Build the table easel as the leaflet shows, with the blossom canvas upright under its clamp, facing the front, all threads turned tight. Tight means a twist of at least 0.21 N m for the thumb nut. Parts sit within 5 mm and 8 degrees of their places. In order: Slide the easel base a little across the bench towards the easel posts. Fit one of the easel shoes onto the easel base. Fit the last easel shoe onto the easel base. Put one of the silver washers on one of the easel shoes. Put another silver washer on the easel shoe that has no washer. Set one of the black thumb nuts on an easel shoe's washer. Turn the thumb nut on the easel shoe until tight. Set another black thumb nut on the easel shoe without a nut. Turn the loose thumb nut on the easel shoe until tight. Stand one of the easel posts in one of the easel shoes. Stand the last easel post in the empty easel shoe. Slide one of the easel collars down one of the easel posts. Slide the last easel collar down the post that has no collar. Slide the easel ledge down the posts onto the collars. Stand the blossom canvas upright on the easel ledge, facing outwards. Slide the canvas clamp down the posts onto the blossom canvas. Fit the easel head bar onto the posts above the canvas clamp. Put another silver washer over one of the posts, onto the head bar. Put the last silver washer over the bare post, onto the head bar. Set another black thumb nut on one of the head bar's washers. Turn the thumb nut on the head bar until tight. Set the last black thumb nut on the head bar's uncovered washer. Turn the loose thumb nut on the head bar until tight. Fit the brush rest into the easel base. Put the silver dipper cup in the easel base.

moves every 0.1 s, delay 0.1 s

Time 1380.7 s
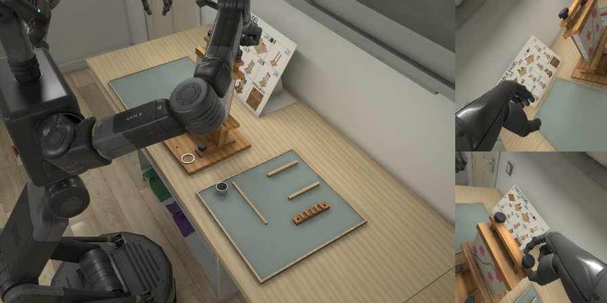C544 R502664523490599504546501589013t499528624i532566625m506545569r490542562l478540555e478638426 L430674611500600500400500497037t515479624i521427625m504427625r488427622l473425609e335654602

Rt508511499i493490498
Rt509506500i494492498
Ri495493498
Rt509504499i494493497
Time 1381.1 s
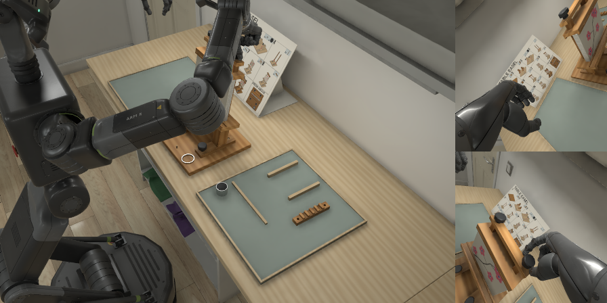C544 R501664523490599504546501589004t500534624i531562626m506545569r490542562l478540555e478638426 L430674611500600500400500497037t515479624i521427625m504427625r488427622l473425609e335654602

Rt511504499i493494497
Rt512505498i492494497
Rt513506498i492493497
Rt512507497i492492497
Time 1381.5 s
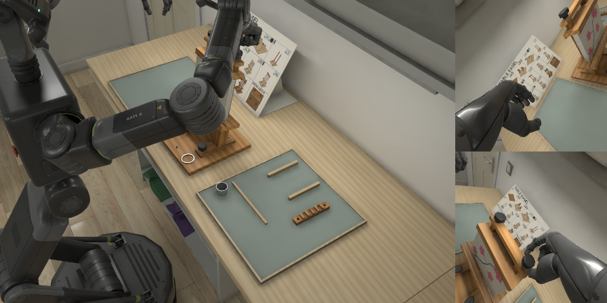C544 R502664523490599504546501589010t505530624i526565626m506545569r490542562l478540555e478638426 L430674611500600500400500497037t515479624i521427625m504427625r488427622l473425609e335654602

Rt512508497i493491497
hold
Rt505500500i497500500
Rt503497500i498503500
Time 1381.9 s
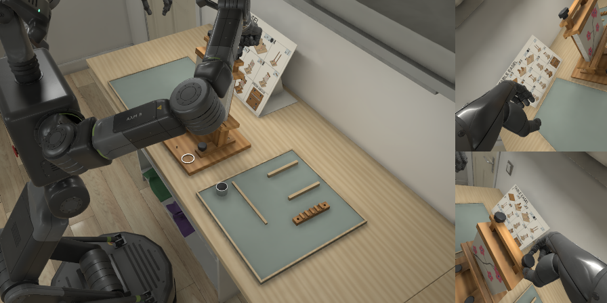C544 R502664523490599504546501589015t514526624i517568625m506545569r490542562l478540555e478638426 L430674611500600500400500498037t515479624i521427625m504427625r488427622l473425609e335654602

Rt502496500i498504500
Rt497497500i503503500
Rt489500500i511500500
Rt483505500i516495500
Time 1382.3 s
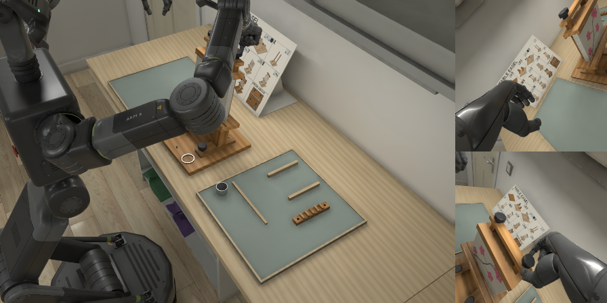C544 R502663523490599504546501589021t517523624i515572625m506545569r490542562l478540555e477638426 L430674611500600500400500497037t515479624i521427625m504427625r488427622l473425609e335654602

Rt483508500i515492500
Rt491509500i508492499
Rt501510500i500491499
Rt507511499i494490498
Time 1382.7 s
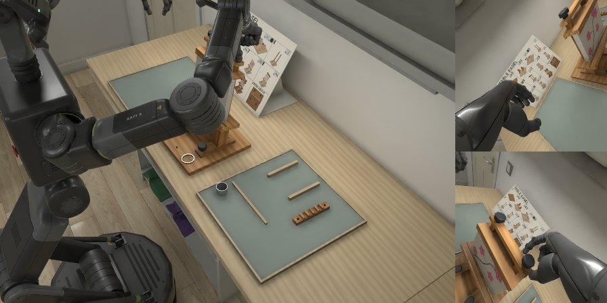C544 R502664523490599504546501589013t498528624i533566626m506545569r490542562l478540555e477638426 L430674611500600500400500497037t515479624i521427625m504427625r488427622l473425609e335654602

Rt508510499i494490498
Rt509505500i495493498
Ri494493498
Rt510504499i493494497
